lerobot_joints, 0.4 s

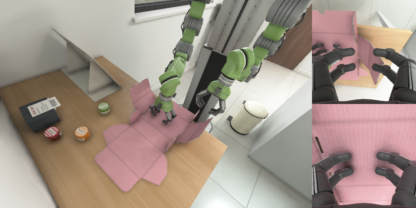R joints -20 10 31 55 140 119 70, 531 -35 0, 1 0 -100, 1 100 0, 47, tips 18 -31 130, 18 32 130, -18 31 130, -18 -31 130. L joints -8 -25 50 101 125 144 41, 445 142 138, 26 -6 -96, 2 100 -6, 34, tips 19 24 131, 18 -25 131, -18 -25 131, -18 26 131. Torso joints 733. Base. Camera 981 202 619, -59 -37 -72, -63 77 11
{"right_j1.pos": -19.8, "right_j2.pos": 10.5, "right_j3.pos": 31.2, "right_j4.pos": 55.1, "right_j5.pos": 139.8, "right_j6.pos": 118.7, "right_j7.pos": 70.1, "right_grip.pos": 37, "right_thumb_x.pos": 18.1, "right_thumb_y.pos": -31.0, "right_thumb_z.pos": 130.1, "right_index_x.pos": 18.4, "right_index_y.pos": 31.5, "right_index_z.pos": 129.8, "right_middle_x.pos": -18.4, "right_middle_y.pos": 31.1, "right_middle_z.pos": 130.0, "right_ring_x.pos": -18.4, "right_ring_y.pos": -30.9, "right_ring_z.pos": 129.9, "left_j1.pos": -7.8, "left_j2.pos": -24.7, "left_j3.pos": 49.9, "left_j4.pos": 101.1, "left_j5.pos": 124.6, "left_j6.pos": 143.8, "left_j7.pos": 41.3, "left_grip.pos": 27, "left_thumb_x.pos": 18.6, "left_thumb_y.pos": 24.4, "left_thumb_z.pos": 130.8, "left_index_x.pos": 18.4, "left_index_y.pos": -25.1, "left_index_z.pos": 130.5, "left_middle_x.pos": -18.4, "left_middle_y.pos": -25.0, "left_middle_z.pos": 130.6, "left_ring_x.pos": -18.4, "left_ring_y.pos": 25.6, "left_ring_z.pos": 130.7, "t1.pos": 733.1, "forward.pos": 0.0, "left.pos": 0.0, "turn_left.pos": 0.0}

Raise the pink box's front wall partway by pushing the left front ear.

{"right_j1.pos": -19.7, "right_j2.pos": 11.9, "right_j3.pos": 28.5, "right_j4.pos": 53.7, "right_j5.pos": 141.6, "right_j6.pos": 115.3, "right_j7.pos": 71.9, "right_grip.pos": 37, "right_thumb_x.pos": 18.0, "right_thumb_y.pos": -31.5, "right_thumb_z.pos": 130.8, "right_index_x.pos": 18.4, "right_index_y.pos": 31.4, "right_index_z.pos": 130.6, "right_middle_x.pos": -18.4, "right_middle_y.pos": 31.6, "right_middle_z.pos": 130.5, "right_ring_x.pos": -18.4, "right_ring_y.pos": -31.4, "right_ring_z.pos": 130.7, "left_j1.pos": -17.1, "left_j2.pos": -33.6, "left_j3.pos": 41.6, "left_j4.pos": 115.3, "left_j5.pos": 125.3, "left_j6.pos": 136.2, "left_j7.pos": 54.3, "left_grip.pos": 18, "left_thumb_x.pos": 18.6, "left_thumb_y.pos": 20.6, "left_thumb_z.pos": 130.8, "left_index_x.pos": 18.4, "left_index_y.pos": -17.1, "left_index_z.pos": 130.5, "left_middle_x.pos": -18.4, "left_middle_y.pos": -17.0, "left_middle_z.pos": 130.5, "left_ring_x.pos": -18.4, "left_ring_y.pos": 17.5, "left_ring_z.pos": 130.8, "t1.pos": 732.4, "forward.pos": 0.1, "left.pos": -0.2, "turn_left.pos": 0.0}
